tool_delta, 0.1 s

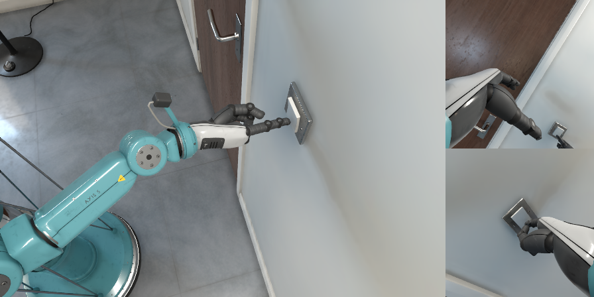R 35 565 383, 42 21 88, 88 15 -45, 0, tips 32 83 87, 24 131 110, 6 40 64. L -223 421 601, 77 12 -63, -63 28 -72, 96, tips 15 12 123, 21 -106 124, 4 -106 125. Camera 1741, -2 89 45, 100 2 0

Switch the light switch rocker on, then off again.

R501503503500500500500t500500500i501506494m500500500 L500500500
